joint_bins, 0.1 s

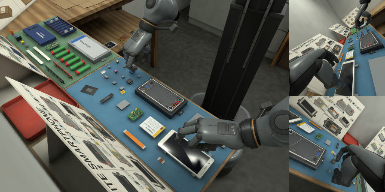R joints -22 62 -33 128 -6 -61 84, 386 -304 58, 0 1 -100, 93 -37 0, 11, tips 17 27 107, 26 65 109, 6 44 75, -13 40 66. L joints 85 31 -123 61 -146 -32 -119, 596 -2 74, 9 -33 -94, -25 91 -34, 60, tips 17 -8 124, 27 -84 125, 6 -85 124, -13 -41 67. Torso joints 752. Camera 934 34 604, -58 -33 -74, -49 87 -1

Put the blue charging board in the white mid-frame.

123 130 130 122 126 137 131 28 128 128 128 128 128 128 128 128 128 128 128 128 128 128 128 127 128 128 128 160 128 128 128 128 128 128 128 128 128 128 128 128 128
